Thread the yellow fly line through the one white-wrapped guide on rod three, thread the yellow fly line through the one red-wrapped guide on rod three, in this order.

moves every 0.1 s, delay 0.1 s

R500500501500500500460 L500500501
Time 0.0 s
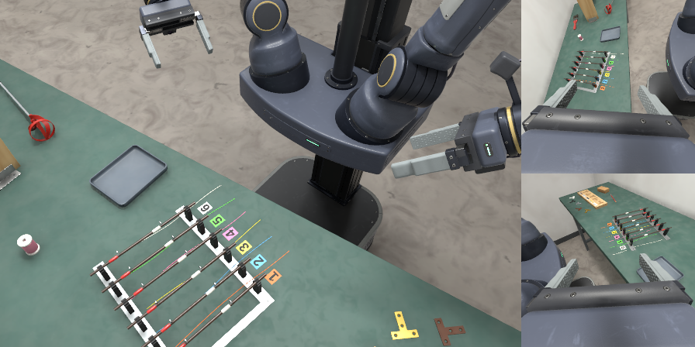C552 R460633439539548421411499455110e489551507 L554611350423561521551537578110e603551412

R502502497500498502460
R506505490500494504460
R510509482501490507460 L501499500
R511513477502487509460
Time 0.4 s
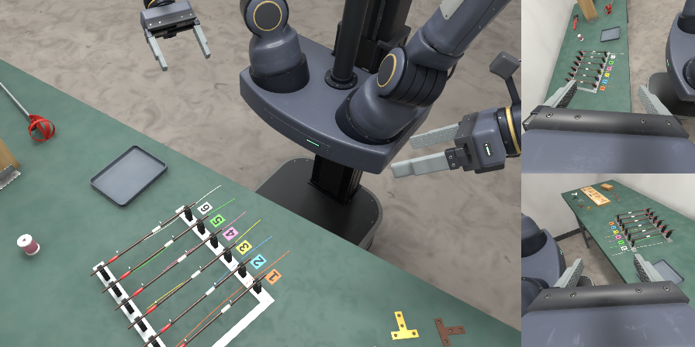C552 R462635435543551425415495448076e486551507 L554611350423561521551537578110e603551412

R513515474502485511460
R513515474501485512460
R513514474501485512460
R513515474502485511467
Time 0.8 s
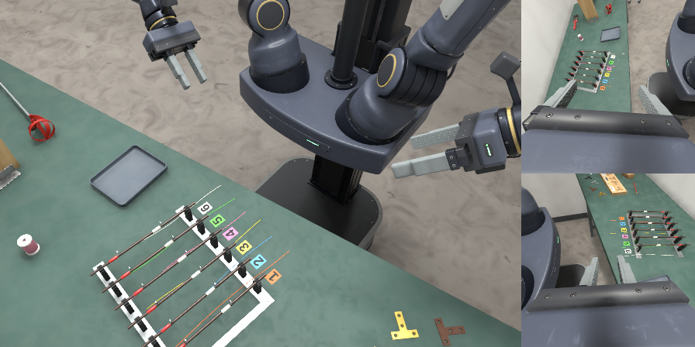C552 R468642423549560437430483430018e476553504 L554611350423561521551537578110e603551412

R513515473502484511500
R512515473501484511500
R512515474501485511500
R512515474501485512500
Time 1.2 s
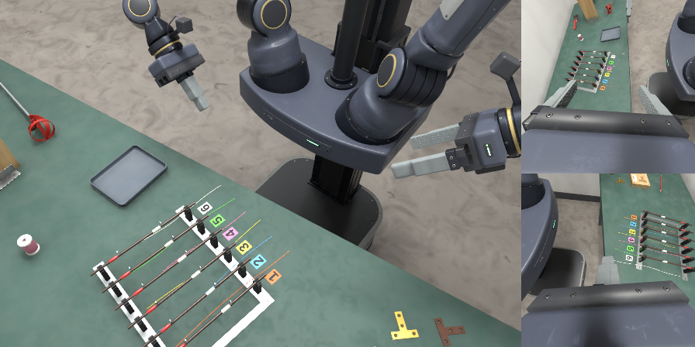C552 R473649411552570451453476415000e465557495 L554611350423561521551537578110e603551412

R512514475501485512500
R512514474502485511500
R512515474502485511500
R511515473501485511500
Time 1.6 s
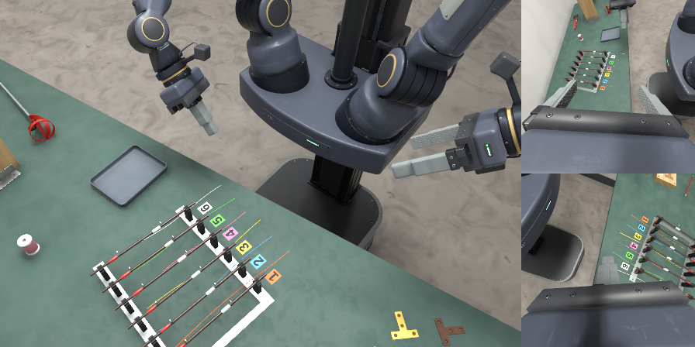C552 R478655399549579465478472407000e458561481 L554612350423561521551537578110e603551412

R511514474501485512500
R511515474501485512500
R511515474501485511500
R510514474502485511500
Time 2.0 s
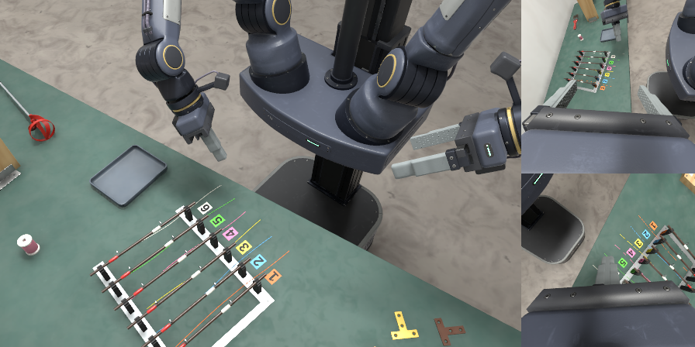C552 R482662388542588477504472404000e458564464 L555612350423561521551537578110e603551412

R509514475502484512500
R509514476501485511500
R508514478501485511500
R507514480501485512510
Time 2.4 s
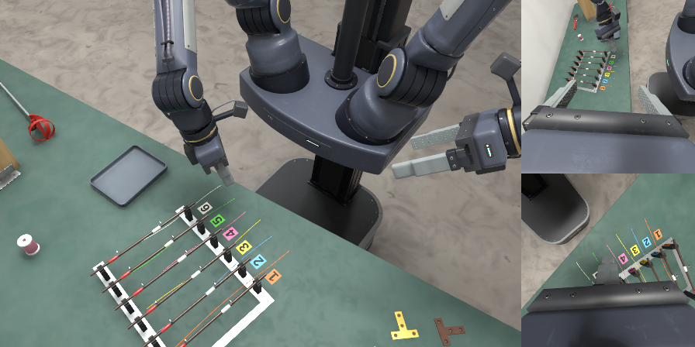C552 R486669377531594488531478407000e463569448 L555612350423561521551537578110e603551412

R507516479501484512509
R508520477501484511500
R508522477501485511500
R506523481501485511500
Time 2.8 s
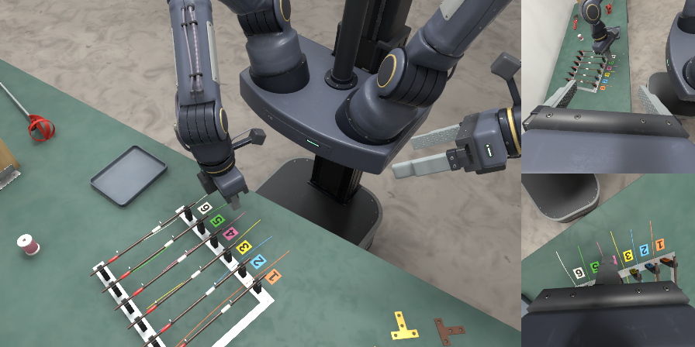C552 R489677367517599496554487417008e470575434 L555612350423561521551537578110e603551412

R505522484501485511500
R503520487501487510500
R502514491501490508500
R502510494500493505500
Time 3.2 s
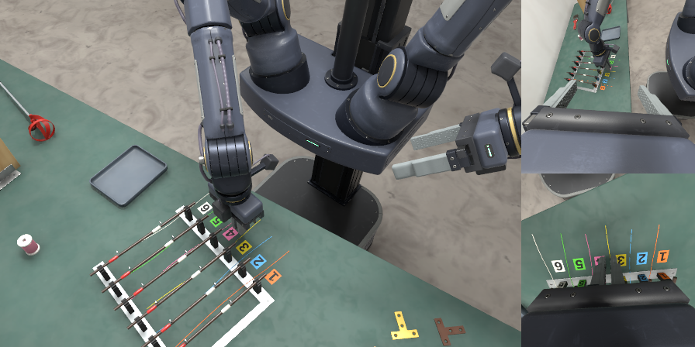C552 R491686361503600500570498429008e478582424 L555612350423561521551537578110e603551412

R501506497500496503500
hold
hold
hold
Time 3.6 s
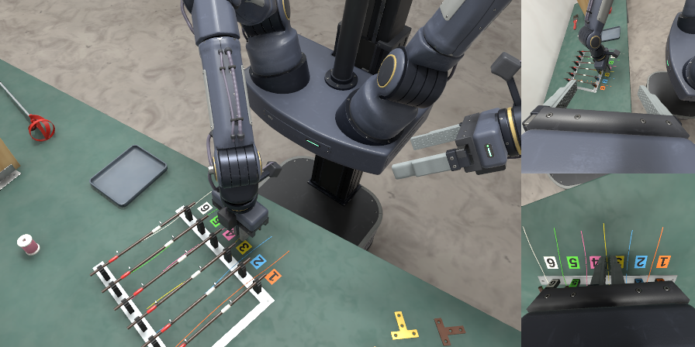C552 R491687359500600500573500431008e480583422 L555612350423561521551537578110e603551412

hold
hold
R500499502
R500499503
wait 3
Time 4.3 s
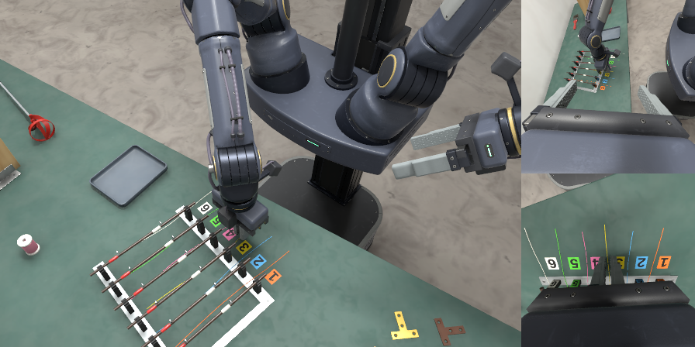C552 R491687360500600500573500431008e479583423 L555612350423561521551537578110e603551412

R498502500
R498505500
R498506501499499500500
R500505502
R500504502500500500500
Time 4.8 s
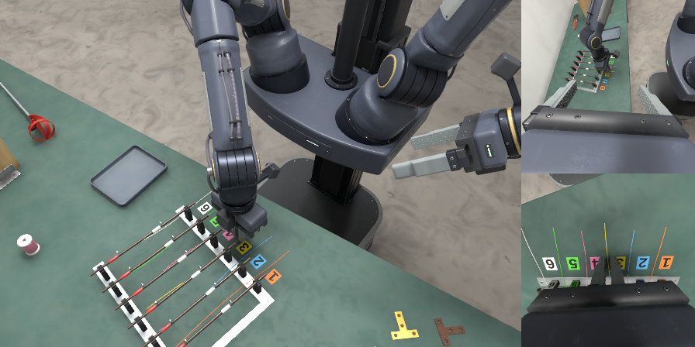C552 R491689360500600500573500432008e479584422 L555612350423561521551537578110e603551412

R500503501500500500497
hold
R500501501
hold
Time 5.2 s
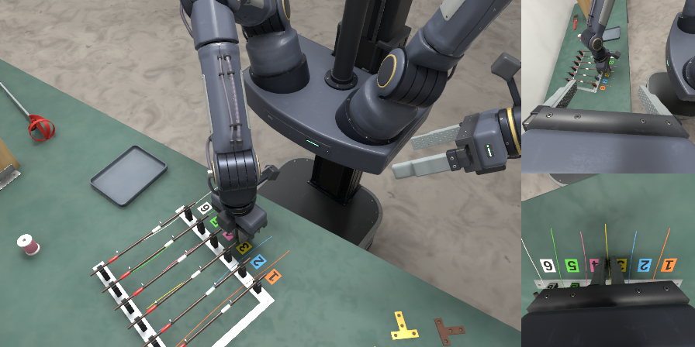C552 R491691360500600500573500432006e479585421 L555612350423561521551537578110e603551412

hold
hold
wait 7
R500496501500497500500
R500492501500493500500e494499503
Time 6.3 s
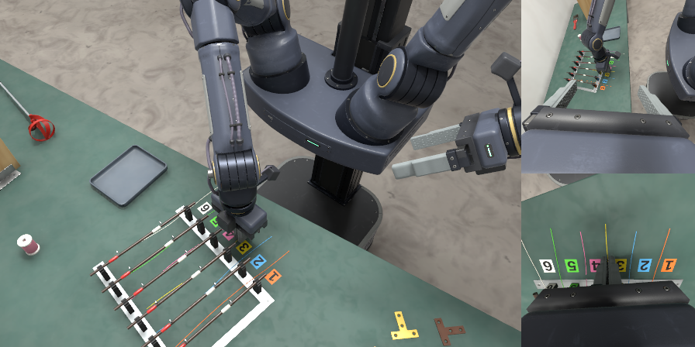C552 R491690360500600500574500433001e479584422 L555612350423561521551537578110e603551412

R499487501500488500500
R499485501500484500500
R500485501500482500500
R500487501500481500500
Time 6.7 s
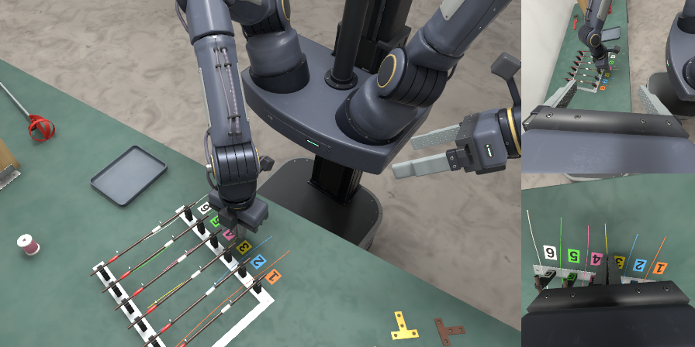C552 R491685360500600500587500451001e476583424 L555612350423561521551537578110e603551412

R500489501500481500500
R500491502500482500500
R500493502500482500500
R500493502500481500500
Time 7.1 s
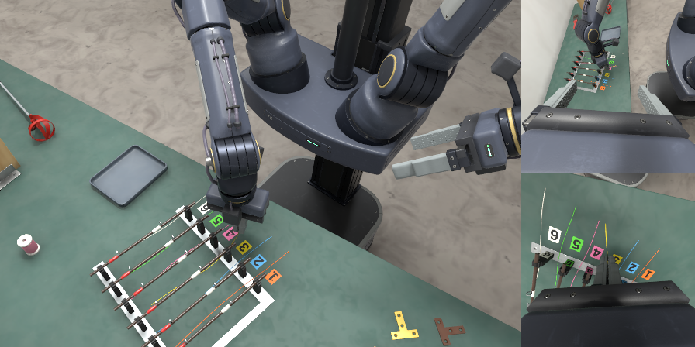C552 R491681360500600500597500477001e474582425 L555612350423561521551537578110e603551412

R501493501500481500500
R501493501500482500500
R500494502500482500500
R500494502499481500500
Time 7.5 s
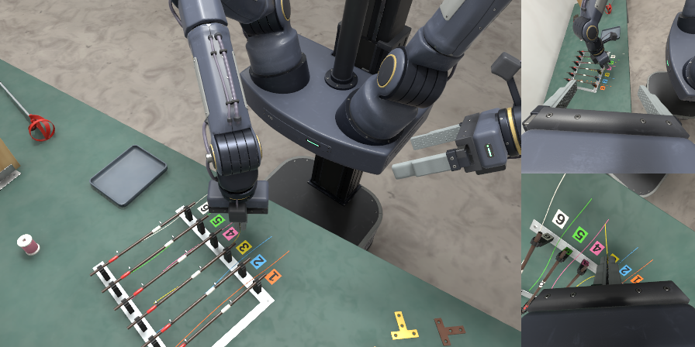C552 R491679360500600500600500505001e472582426 L555612350423561521551537578110e603551412

R500495502499481500500
R500495501500481500500
R500496501500482500500
R500496501500482500500 L499500501500500500460
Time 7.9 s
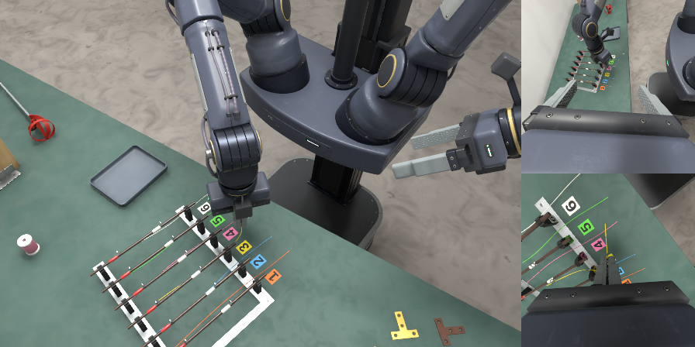C552 R491677360500600500595500532001e470582427 L555612350423561521551537578110e603551412

R500496502500482500500 L494503500502498499460
R500497501499481501500 L487507498505496497460
R500497500499481502500 L481512495508493496460
R500497500499482502500 L477515493510492495460
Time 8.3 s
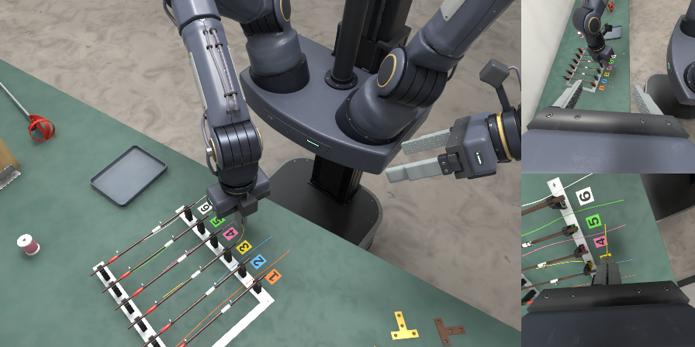C552 R491675360499600499582502557001e469583428 L550615348424562521547530583076e603551409

R500497500498482502500e494502502 L475517492511491494460
R500497501498482502500 L474517492510491494460
R500497501498482502500 L475516493510491494468
R501497500497482502500 L475517493511491494500
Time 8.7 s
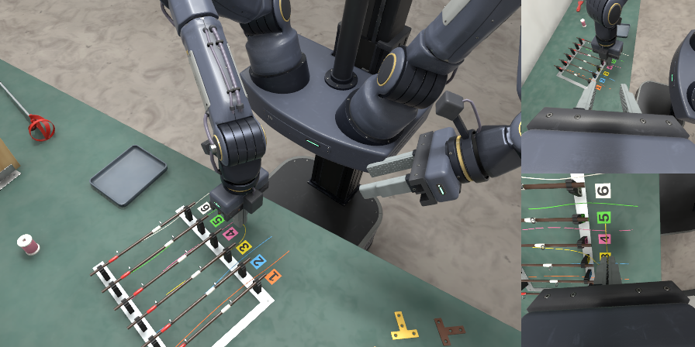C552 R491674360497600496563505577001e467583429 L539622344427565522538511592027e602553401

R500498500497482502500 L475517493511490494500
R499498500497482502500 L474516493510490494500
R500498500496482501500 L475516493510491494500
R500498500496482501500 L475517492510491494500
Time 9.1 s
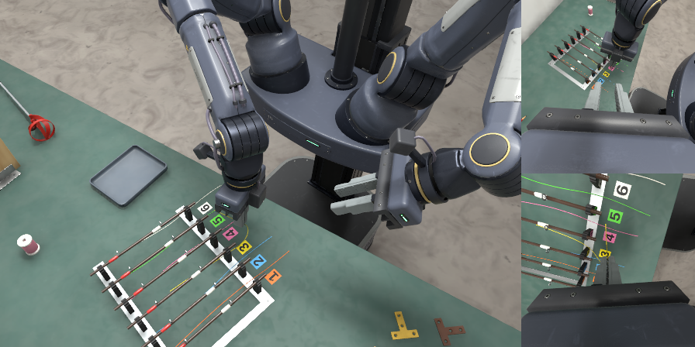C552 R491674359496599490540511591001e465582430 L528630341430568523525493597024e599555391

R500498500496482502500 L474517492510491495500
R500498499495482502500 L475516493510491495500
R500498499494483501500 L475516493511491494500
R499498499494483500500 L475517492511490494500
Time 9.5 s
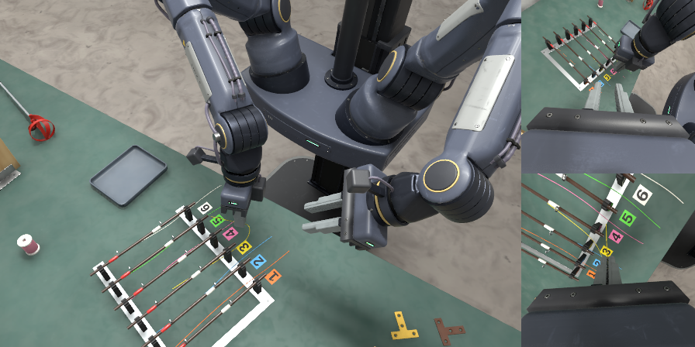C552 R491673358497598482514518597001e462582433 L517638337433570525511475596024e593559380

R499498498493483500500 L475516493510491494500
R499499498492483500500 L475516493510491494500
R499499498491483500500 L475516493510491494500
R499499497491484499500 L475517493511490495500
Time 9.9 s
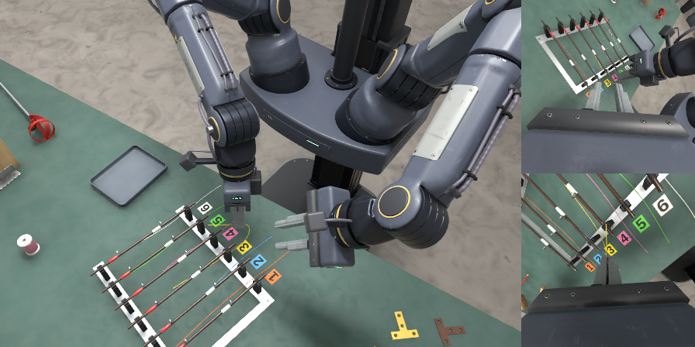C552 R491673357503596471490529595001e457582437 L506645333436572528495460592024e585564371

R499498497491484498500 L475516494511490495500
R498498496491484498500 L477515495510491494500
R498499496490484497500 L478515496510491494500
R498499496490484496500 L478516497511491494500
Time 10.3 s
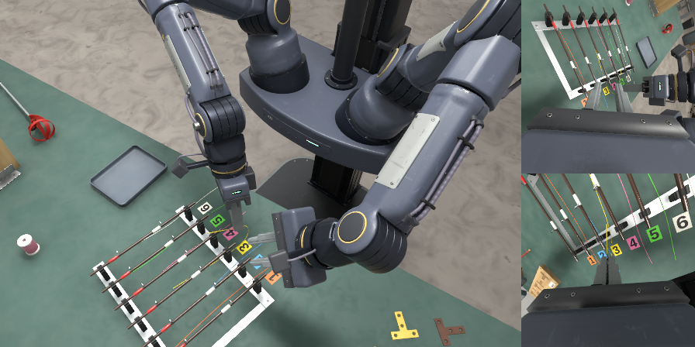C552 R490673355514591460469542585001e450585441 L496652330438572531479447582024e575570364

R497499495490485495500 L475519497511491494500
R497500494491485495500 L471523498510491495500
R496500493490486494500 L469525500510491495500
R495501492490486493500 L470525503510491494500
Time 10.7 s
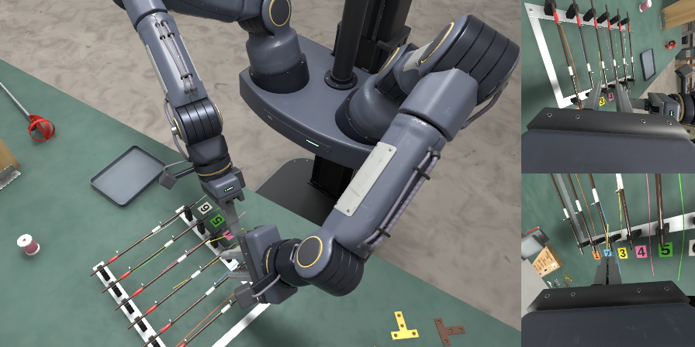C552 R489673352531583453455556569001e439596446 L484662329440572535464437568024e564578358

R493501491491488493500 L476521504509492495500
R494501492492490494500 L480518504508493496500
R495501494493493495500 L485514503506494497500
R496500496495496497500 L489510503504496498500
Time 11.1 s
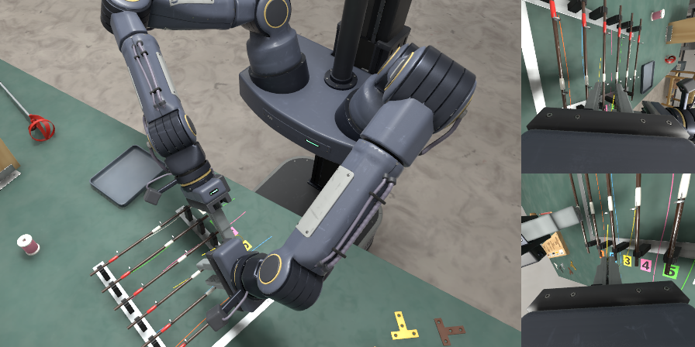C552 R486674348545574449451568555001e431612449 L474671330441572538453432556024e555585356

R499499498498498498500 L495504502502498499500
R501499500
hold
hold
